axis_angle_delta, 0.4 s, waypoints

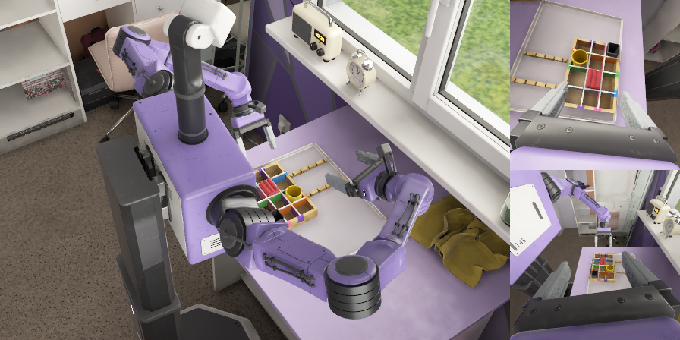R 382 -139 1185, -20 91 -37, 96 26 11, 94. L 347 259 896, 6 -63 -77, -100 -9 0, 94. Base. Camera -276 -964 2276, 31 61 -73, 90 -44 1

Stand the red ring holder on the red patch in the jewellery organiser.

done
